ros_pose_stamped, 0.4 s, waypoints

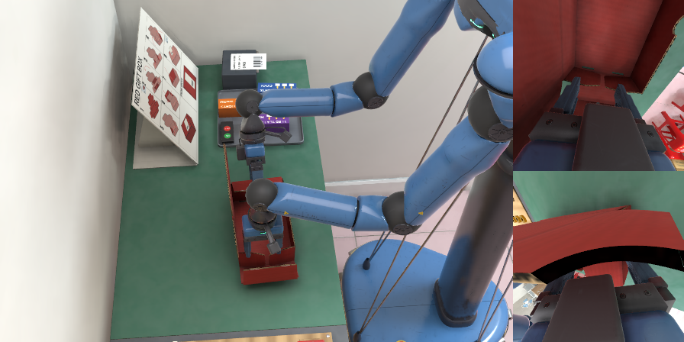R 524 -59 99, -3 52 -86, 6 -85 -52, 94. L 520 134 80, 1 0 -100, -100 -6 -1, 66. Base. Camera 549 1071 1529, -1 -64 -77, -100 5 -3
right_pose: {position: {x: 0.5239, y: -0.0591, z: 0.0988}, orientation: {x: -0.963, y: -0.031, z: 0.008, w: 0.268}}
right_gripper: {position: 0.0940}
left_pose: {position: {x: 0.5199, y: 0.1338, z: 0.0805}, orientation: {x: -0.729, y: 0.684, z: -0.002, w: 0.005}}
left_gripper: {position: 0.0660}
base: {forward: 0.0000, left: 0.0000, turn_left: 0.000}

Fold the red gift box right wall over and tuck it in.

right_pose: {position: {x: 0.5267, y: -0.0689, z: 0.1041}, orientation: {x: -0.915, y: -0.030, z: 0.012, w: 0.402}}
right_gripper: {position: 0.0650}
left_pose: {position: {x: 0.5193, y: 0.1343, z: 0.0692}, orientation: {x: -0.728, y: 0.685, z: 0.005, w: -0.003}}
left_gripper: {position: 0.0664}
